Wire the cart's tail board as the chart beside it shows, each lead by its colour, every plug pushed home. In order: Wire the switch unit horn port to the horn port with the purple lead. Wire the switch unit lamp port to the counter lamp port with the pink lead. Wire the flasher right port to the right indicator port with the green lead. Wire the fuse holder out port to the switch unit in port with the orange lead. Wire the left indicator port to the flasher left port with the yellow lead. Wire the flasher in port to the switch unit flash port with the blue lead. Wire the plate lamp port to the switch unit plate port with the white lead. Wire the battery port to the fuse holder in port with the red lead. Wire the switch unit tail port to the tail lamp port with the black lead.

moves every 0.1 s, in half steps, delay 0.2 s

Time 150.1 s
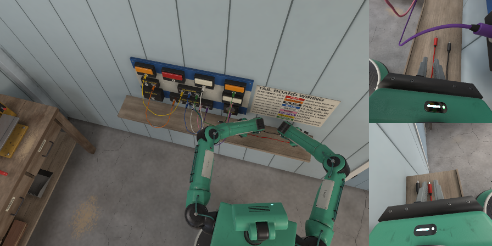C563 R653920420569571482475500403017e652835357 L538920448431571516523500597017e503837401

R501498498
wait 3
R494508503503502499500
R488516509503504499500
R486522509
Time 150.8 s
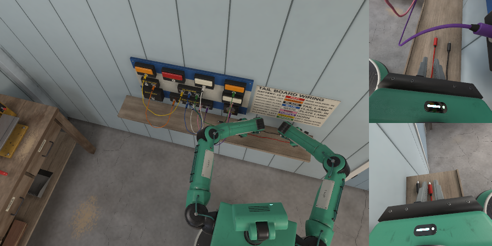C563 R654920420569571482476500403017e652835357 L538920448431571516523500597017e503837401

R494522503
R498520499
R499516497
R499508497
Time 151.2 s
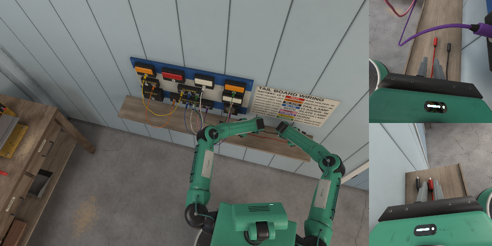C563 R652925422568571482474501404017e648839359 L538920449431571516523500597017e503837401

hold
hold
R499498497500500500483
hold
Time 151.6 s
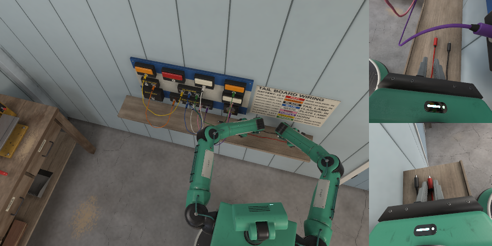C563 R652927422569571482474501403017e648841359 L538920448431571516523500597017e503837401

hold
hold
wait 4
R505482491
R514468487
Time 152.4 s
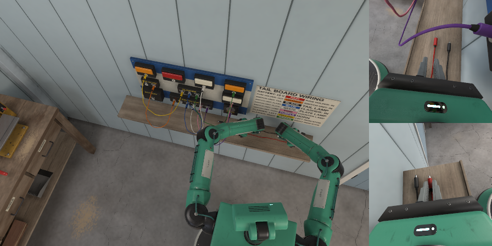C563 R652927422568571482474501403011e648841359 L538920448431571516523500597017e503837401

R542468489
R570476492
R585484494
R588490488
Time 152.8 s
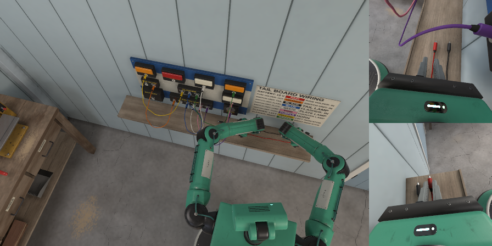C563 R658922420568571482474501403011e652837357 L538920448431571516523500597017e503837401

R586494483501500498500
R581496480e545512472
R565496480e539516473
R544498485
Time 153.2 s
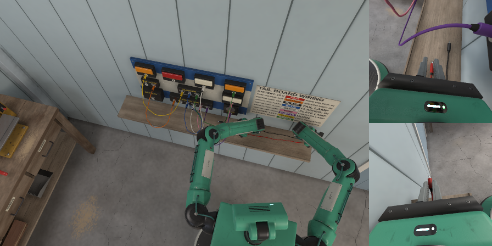C563 R677921418569570482474501404011e662835351 L538920448431571516523500597017e503837401

R523496492
hold
hold
hold
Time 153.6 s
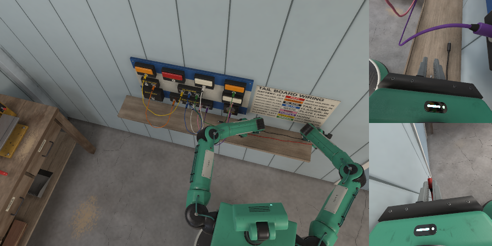C563 R685921416569570482474501404011e668836347 L538920448431571516523500597017e503837401

hold
hold
R496498498
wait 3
L513500498
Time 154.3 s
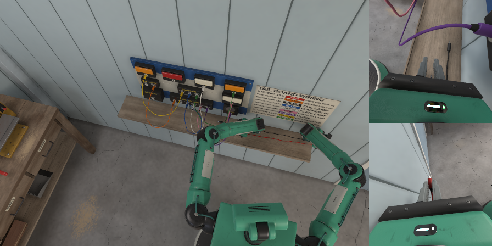C563 R685920416569570482474501404011e668836347 L538920448431571516523500597017e503837401

L527502496
L542504493500498500500
L549506493
L551506493500498500500
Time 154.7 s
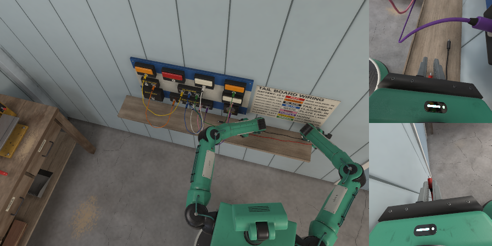C563 R685920416569570482474501404011e668836347 L541920448431571516523500597017e506838400

L547506493
L531512494
L514518496500500500500
L501518498
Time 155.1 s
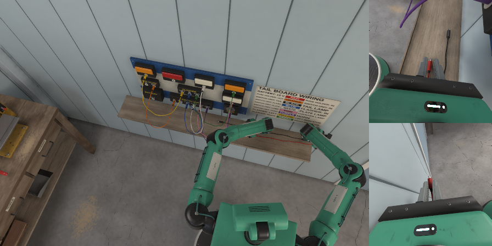C563 R685921416569570482474501404011e668836347 L552922448431571515521500598017e517843397

L498516499
L498510499
hold
L496498498
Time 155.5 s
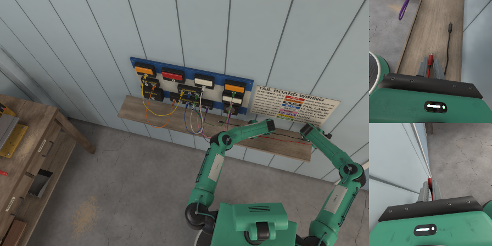C563 R685921416569570482474501404011e668836347 L554926447431571515521500598017e520846396

L496496498500500500483
hold
hold
hold
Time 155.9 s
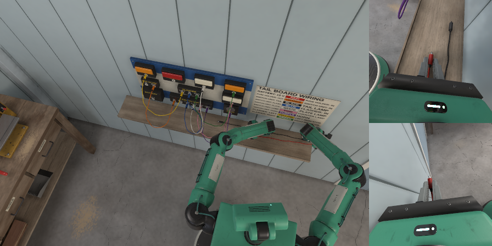C563 R685921416569570482474501404011e668836347 L554926447431570515521500598011e520847396

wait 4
R494486494 L499484493
R490474490 L502466483
R479458475504494502500 L504444468501506498500
R470446454505488503500 L502430454502514496500
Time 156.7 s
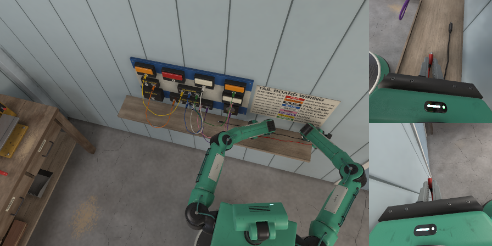C563 R684919416569570482474501403011e668835347 L554924447431570515521500598010e519846396

R456436429509478505500 L496422439503524495500
R446432414512468507500 L492424426502534492500
R432436425514464508500 L490428408503538490500e440418506
R417444447514464508500 L490432397503538490500
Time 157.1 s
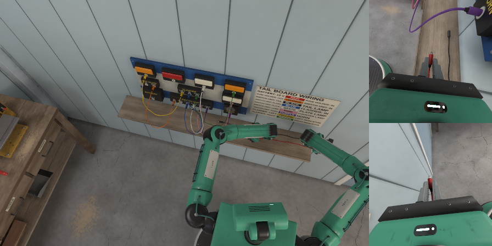C563 R677908405568573495486506401011e677825338 L555910436436572526535497594010e511833399

R401448469513462509500 L486436390503540490500
R389454483513464509500 L482438395503540490500
R377462493513464509500 L474442418503538490500
R365470498510466510500 L463446446502536492500
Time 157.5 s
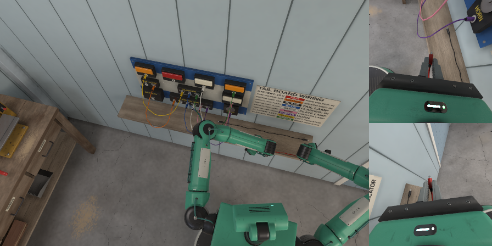C563 R659896394561576521513516402011e686815325 L553895414453575546561490579010e498816399

R358478506507470513500e458486548 L456452476502532492500
R357486509504472514500e449488557 L450456500502530492500
R357488509505474512500e442494562 L448460513502528492500
R358488507505476512500e440498561 L448460513502528492500
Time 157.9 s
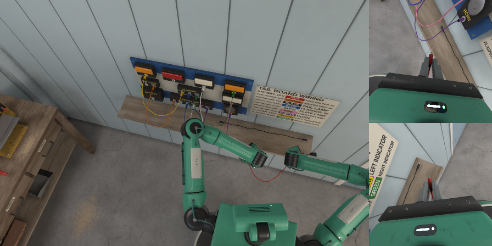C563 R631890394547579539534525409011e681811330 L546884405471576558578484560010e484805397

R358488507504476514500 L450458512502528492500
R361490509504474514500 L450460512502528492500
R359490508505474512500 L450460512504528493500
R359488508505474512500 L450460512504528493500
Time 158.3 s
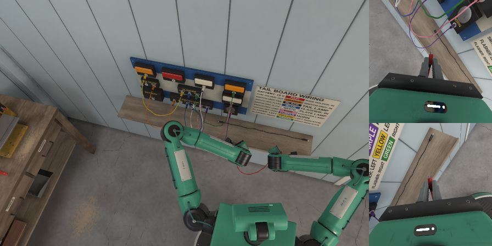C563 R600888396532581549547531418011e668810343 L535876408489577563588478542010e461800391

R358488507505474512500e422504549 L450458512502528492500
R360488507504474514500e415502543 L449458511502528492500
R361486505504474514500e420510539 L450458509504526493500
R361486505505474512500e419516536 L452458508504526493500
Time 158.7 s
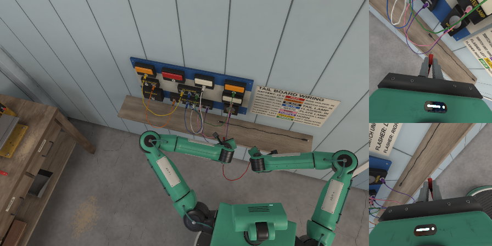C563 R570886397515581556559538429011e651811354 L524867411507575565593472522010e434802380

R360486507507474513500e417518532 L453458511502528492500
R360488507506474514500e415518527 L451458510502530492500
R363486506504476514500 L452458508502528492500
R366486505505476512500 L455458508504528493500
